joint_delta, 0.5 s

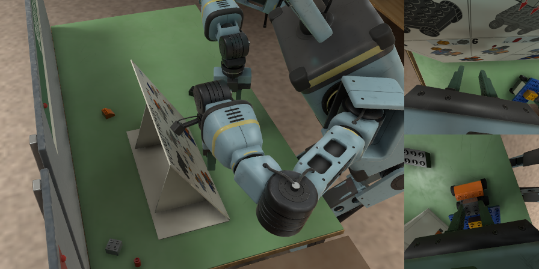R joints 140 27 -105 134 -84 75 20, 331 -83 74, -1 0 -100, -99 10 1, 30. L joints 130 53 -85 126 -81 95 -107, 418 215 132, 0 -1 -100, -1 -100 1, 36. Torso joints 306. Base. Camera 495 1019 981, -5 -73 -69, -100 6 1

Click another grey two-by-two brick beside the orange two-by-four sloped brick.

R486497487498477494504470 L500499500498500500499500 B500500500
